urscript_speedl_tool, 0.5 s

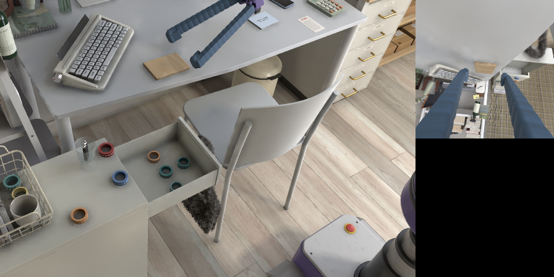R 18 857 1151, -74 44 -51, 56 -1 -83, 126. Camera 918, 8 75 66, 99 -11 0

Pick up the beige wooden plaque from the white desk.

speedl(in_tool([0.012, -0.006, 0.013, 0.00, 0.00, 0.00]), a=5)
rq_move(96)
